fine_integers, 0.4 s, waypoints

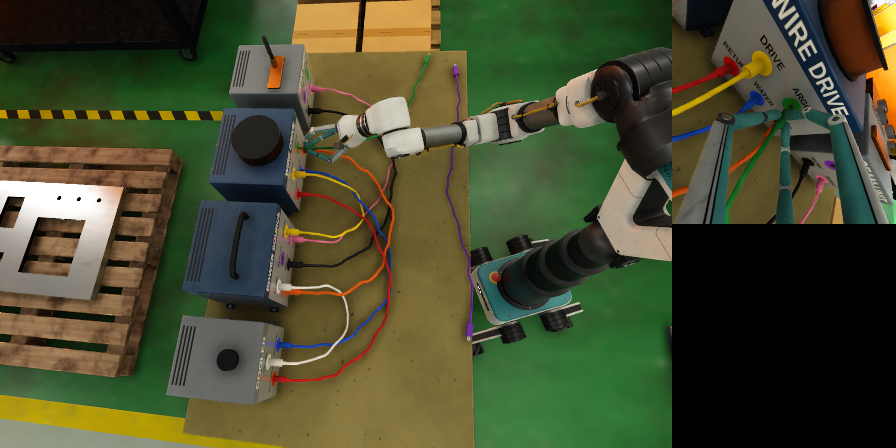R 613 -501 125, 74 -31 -60, -10 -93 36, 9, tips 0 -11 199, 7 4 198, -11 9 200. Base. Camera 580 96 1089, 2 -34 -94, -96 27 -12
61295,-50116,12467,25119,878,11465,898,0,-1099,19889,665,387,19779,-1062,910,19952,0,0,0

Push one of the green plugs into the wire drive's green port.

62008,-50442,12478,25126,873,11453,0,0,-353,19632,9,156,19572,-104,-56,19524,15,0,0
